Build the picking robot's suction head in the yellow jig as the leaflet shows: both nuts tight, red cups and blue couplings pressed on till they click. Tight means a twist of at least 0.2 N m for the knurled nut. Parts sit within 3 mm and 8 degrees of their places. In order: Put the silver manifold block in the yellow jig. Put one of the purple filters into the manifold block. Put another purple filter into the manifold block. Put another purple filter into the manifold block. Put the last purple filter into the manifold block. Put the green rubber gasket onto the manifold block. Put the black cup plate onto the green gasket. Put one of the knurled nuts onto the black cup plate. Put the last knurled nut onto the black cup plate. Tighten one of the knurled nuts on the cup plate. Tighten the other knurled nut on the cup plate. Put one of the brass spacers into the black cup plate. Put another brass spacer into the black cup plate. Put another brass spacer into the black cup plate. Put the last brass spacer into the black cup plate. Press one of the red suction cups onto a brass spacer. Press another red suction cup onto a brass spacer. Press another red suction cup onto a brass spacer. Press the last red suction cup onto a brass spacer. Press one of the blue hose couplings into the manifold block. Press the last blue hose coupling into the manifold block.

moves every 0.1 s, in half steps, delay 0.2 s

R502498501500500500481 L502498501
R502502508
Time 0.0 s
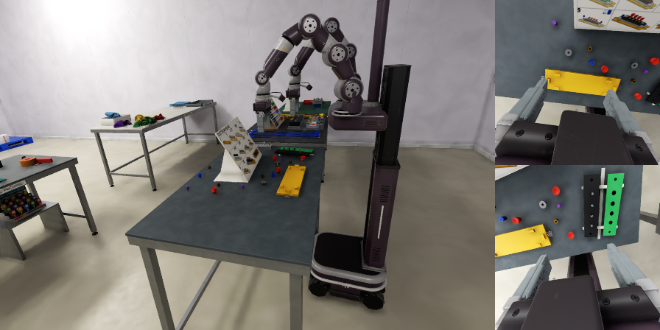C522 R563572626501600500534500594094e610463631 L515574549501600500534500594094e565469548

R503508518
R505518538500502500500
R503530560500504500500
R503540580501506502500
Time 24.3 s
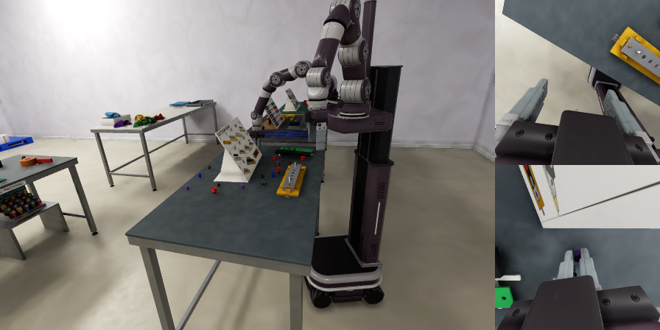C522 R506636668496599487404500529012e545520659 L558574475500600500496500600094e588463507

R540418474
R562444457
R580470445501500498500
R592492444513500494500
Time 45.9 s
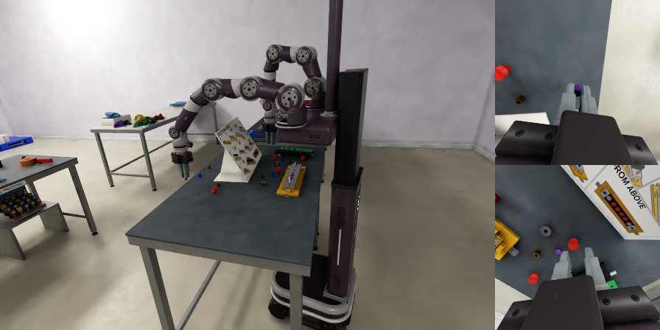C522 R527616623500600500433500574025e538489617 L414626539501600500412500547012e464522526

L502498501
hold
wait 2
B497500501
B490499504
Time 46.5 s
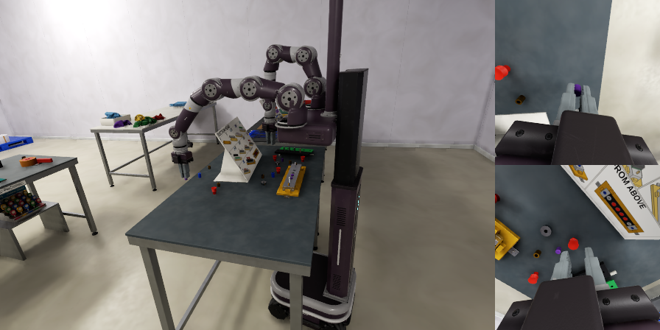C522 R526616623500600500433500574025e538489617 L414626539501600500412500547012e464522527

L506496498 B478497508
L510494497501500502500 B466496512
B456495515
B447494518
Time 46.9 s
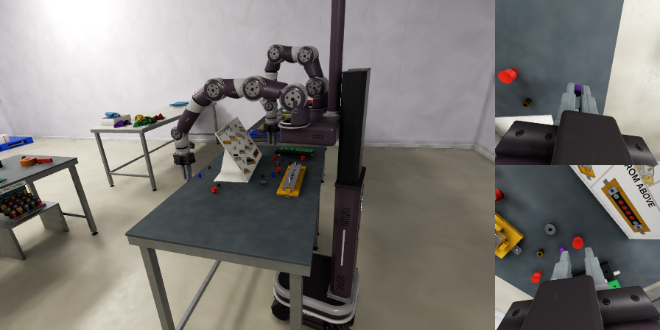C522 R532616619501600500431501572025e545489613 L421626533501600500411501545012e472521521

B441492521
B435491523
L501498502 B434491524
B434492523
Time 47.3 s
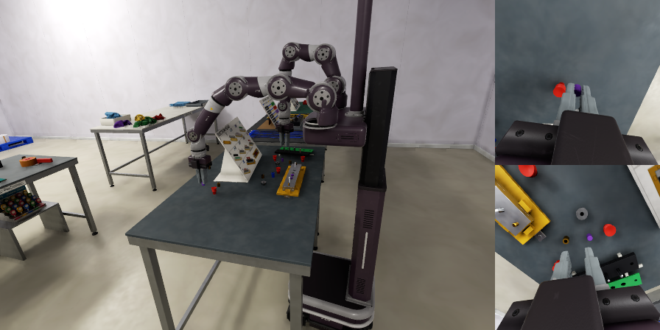C522 R551616607500600500427500568025e564489602 L446626515500600501408500539012e497521507

B436492523
B440493521
B446493519
B456494516
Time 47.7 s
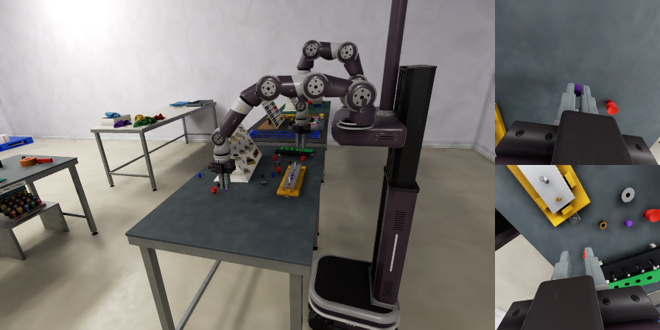C522 R573616596500600500422500563025e585490592 L474626497500600501406500533012e525522492

B465496513
B477498508
B488499504
hold
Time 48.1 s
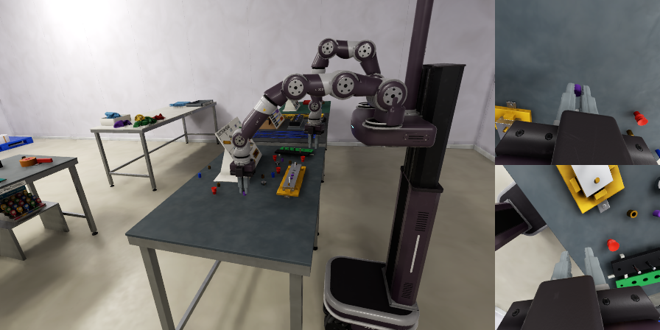C522 R586615591500600500420500560025e598490587 L490625488500600501404499530012e541522485

hold
hold
hold
hold
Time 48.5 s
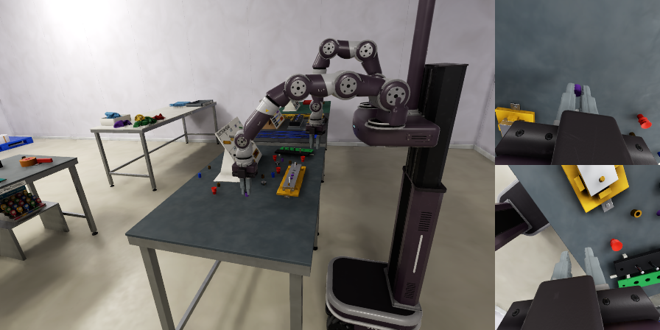C522 R585616591501600500420500560025e598490587 L490626487500600500404500529012e542522484

hold
hold
hold
L509498510
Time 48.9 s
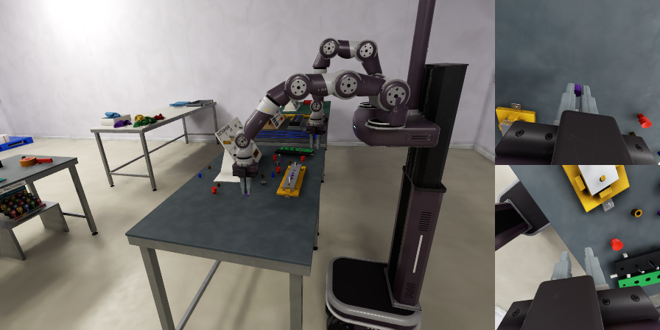C522 R586616590500600500420500560025e598489587 L491626487500600501404500529012e542521484

L523498520
L539496539
L554496557
L565496572
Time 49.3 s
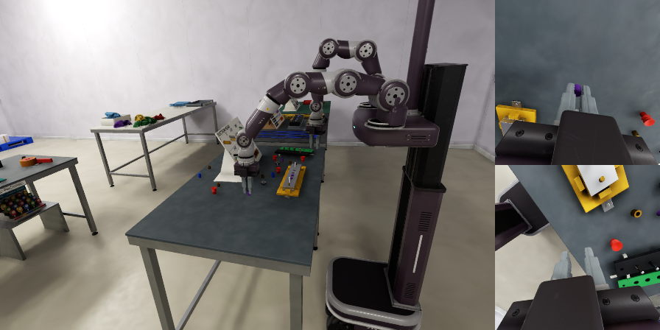C522 R586616590500600500420500560025e598489587 L495626491500600500404500529012e543518487

L571496579
L574496580
L574498580
L576498582
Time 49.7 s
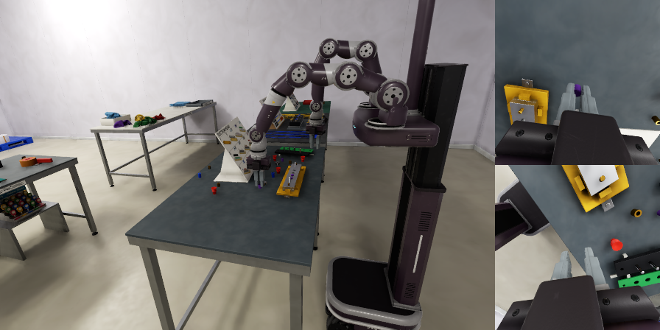C522 R586616591500600500420500560025e598490587 L509625507499600500404499529012e548510498

L576496582
L574496580
L574498582
L574498582501500498500
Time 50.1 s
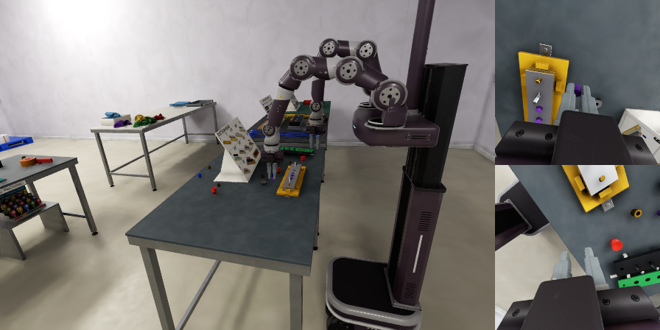C522 R586616591500600500420500560025e598490587 L524625525499600500404500529012e555506511

L576498580
L574496580
L571498577
L561506565
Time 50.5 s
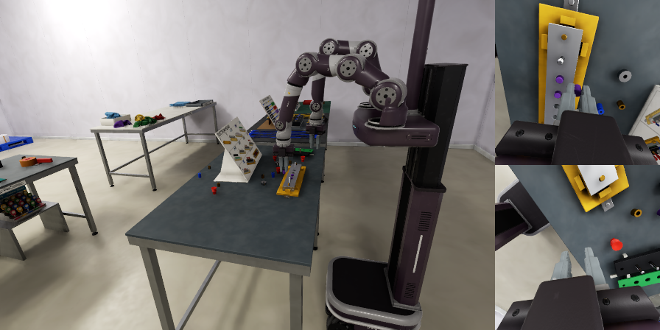C522 R586616591500600500420500560025e598490587 L539625542500600499404500529012e564504524

L548514550
L527520527
L512524511
L502516501
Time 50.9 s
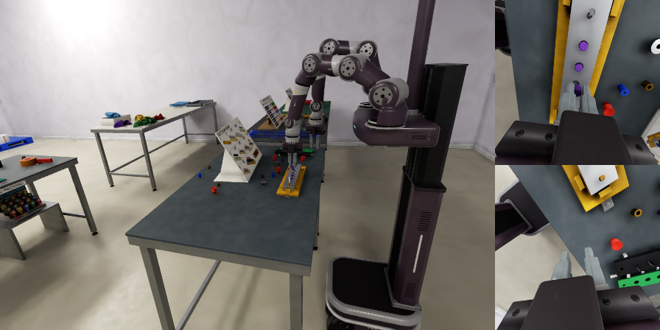C522 R586616591500600500420500560025e598490587 L549627553500600499404500529012e570506532

hold
L501498498
hold
hold
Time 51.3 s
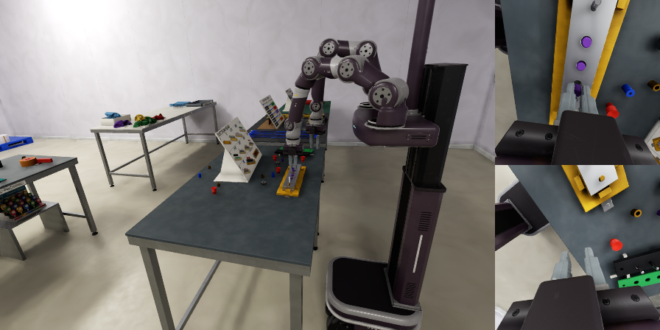C522 R586616591500600500420500560025e598490587 L549630553501600500404501529012e569508533

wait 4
L501498498
hold
hold
L499504496
L499508496
L501512496
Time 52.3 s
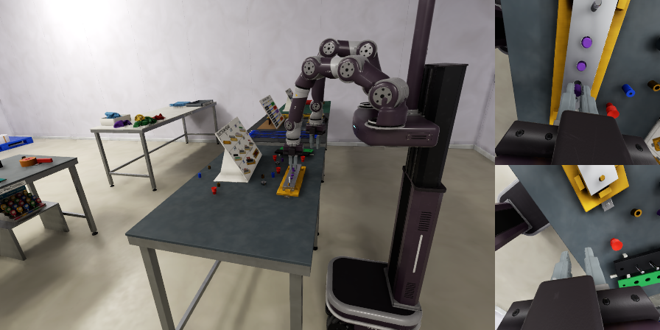C522 R586616591500600500420500560025e598490587 L549630553501600500404501529012e569509533

L501514498
L501514498
L502512499
L501508498
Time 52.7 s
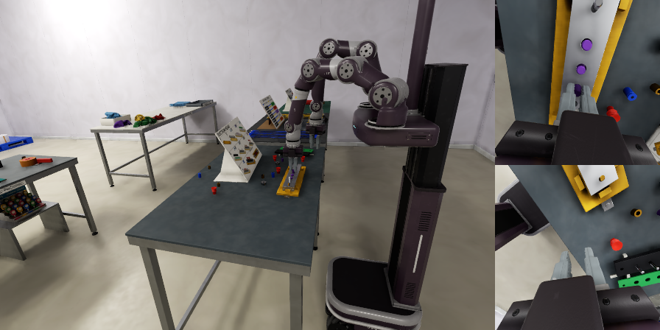C522 R586616591500600500420500560025e598490587 L549633552501600500404501529012e568511533

hold
hold
hold
L502498499500500500513
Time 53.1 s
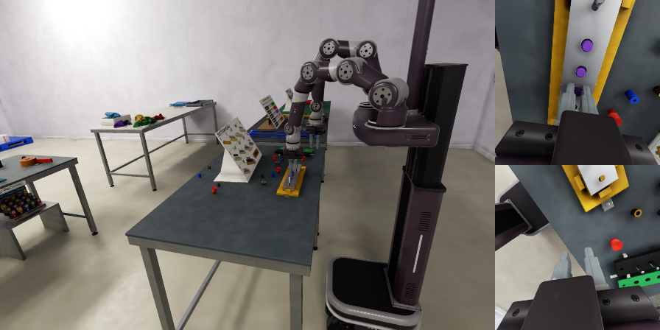C522 R586616591500600500420500560025e598490587 L549634552501600500404501529012e568512533

hold
hold
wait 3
R493502504500500500508 L501486498
R481506512500498500500 L501472496
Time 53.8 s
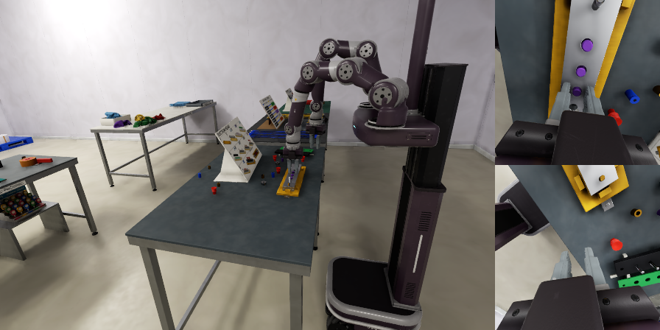C522 R586616591500600500420500560025e598490587 L549634552501600500404501529025e568512533

R461510524500496500500 L502456485
R444516535500494500500 L504448470
R428522544501492502500 L504456443
R419524551501490502500 L506472415
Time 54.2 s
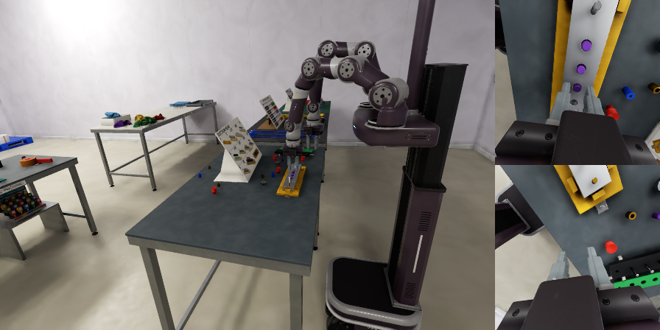C522 R580618595501600500419501558033e595493590 L549628551500600500404500529025e569504530

R415524552502490501500 L507482398
R413526553502492501500 L508486393
R416526554501492502500 L507486391
R418526554501492502500 L509488391
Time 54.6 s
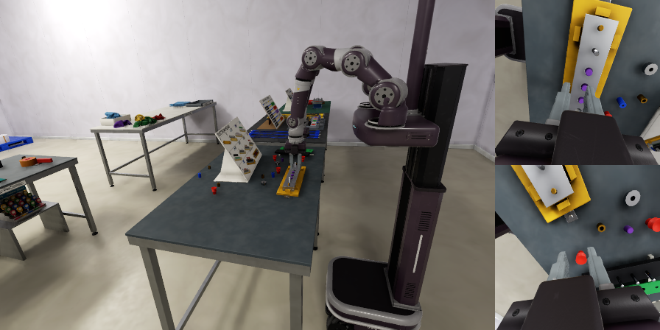C522 R562623605501600500415501552033e588504596 L550622533500600501404500529025e566497519

R428524546502492501500 L509488391
R444524535502492501500 L509488391
R466524520 L509486389
R486524508501498502500 L511488390
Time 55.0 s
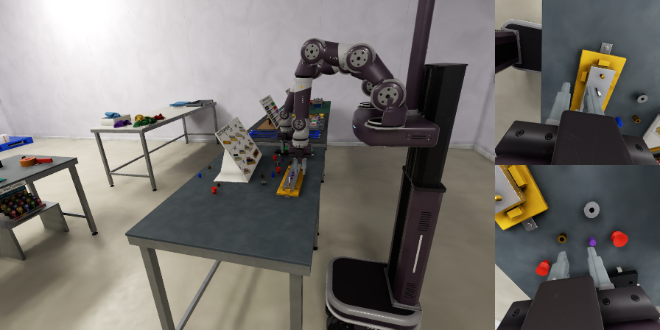C522 R546629616501600500412501547033e582516600 L552619511500600500404500529025e562492504

R496514501 L512488399
L507488412
L502490437
L499494461
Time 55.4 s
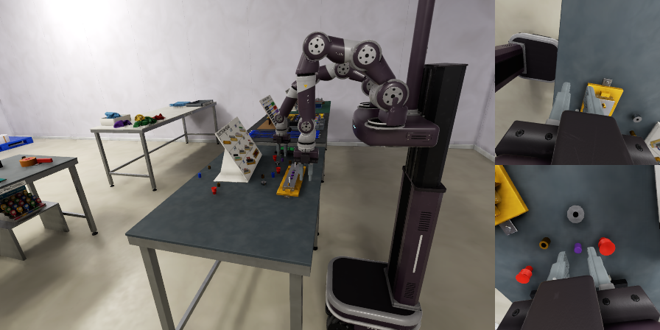C522 R543634618501600499411501546033e581521601 L554617489500600500404500529025e560489486

L499494482
Le536502496
R502498501 Le534504501
Le532504501
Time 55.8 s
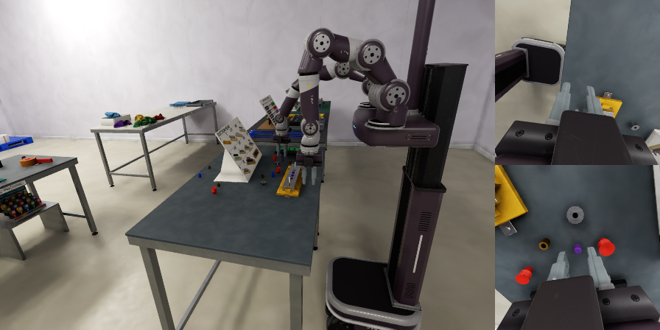C522 R542634618501600500411501546033e581521601 L554616482501600501404500529025e560489482

Le531504499
Le531506499
Le529506500
Le529506500
Le529506500
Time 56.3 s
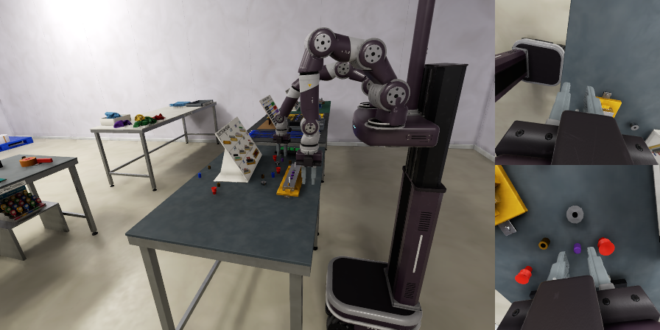C522 R543634618501600500411501546033e581521601 L554616482501600500404501529025e561489482

Le529506500
Le529506500
L502500499e529506500
Le529506500
Le529506500
Le529506500
Le529506500
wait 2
R502510499
R502524499
R502530499
R502526499
R502516499
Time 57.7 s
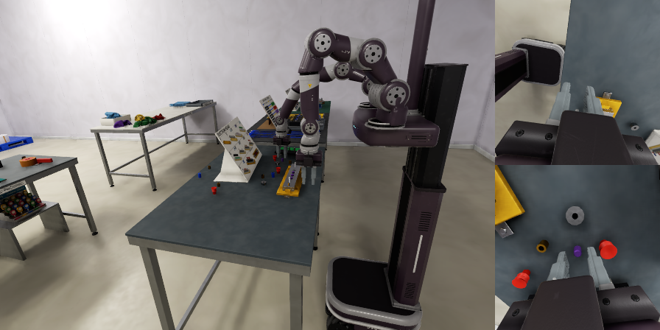C522 R543638618501600500411501546033e581524601 L554616482501600500404501529025e561489482

hold
hold
R504498499501500502467
hold
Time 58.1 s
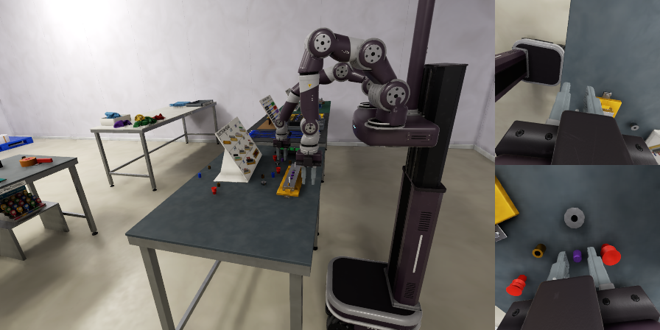C522 R543640618501600500411501546033e580526601 L554616482501600500404501529025e561489482

hold
hold
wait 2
R502486499
R502470499
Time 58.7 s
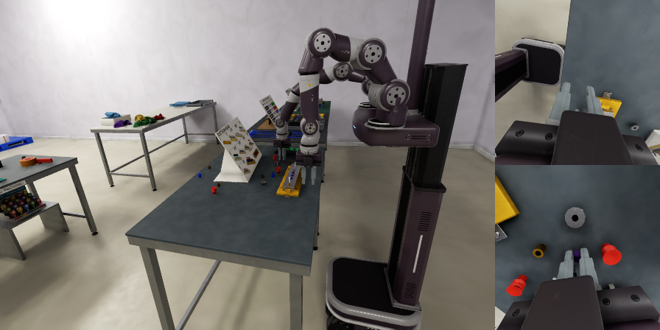C522 R543640618500600500411500546012e580526601 L554616482501600500404501529025e561489482

R502446499
R502430493
R503434474499498498500
R502448451499494498500
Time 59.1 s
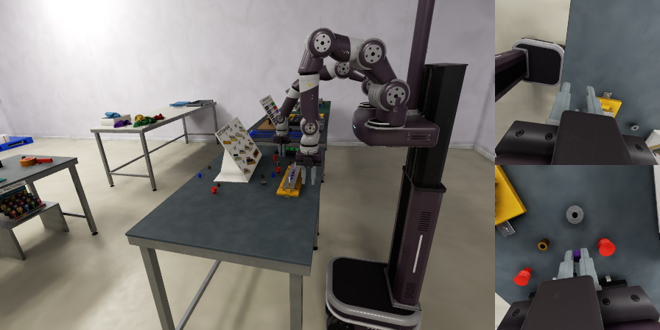C522 R543630617499600500411499546012e582517600 L554616482501600500404501529025e561489482

R501474425499492498500
R501492404500492500500
R502500393500492500500
R503500391498492501500
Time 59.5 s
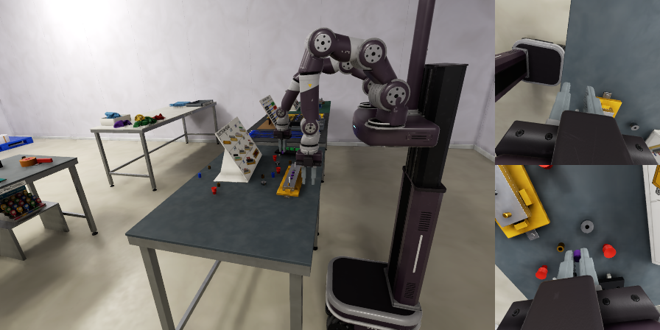C522 R543624603500600501409500542012e581509591 L554616482501600500404501529025e561489482

R509502389498492499500
R514502392498490499500
R525502395498490501500
R538502401498492501500
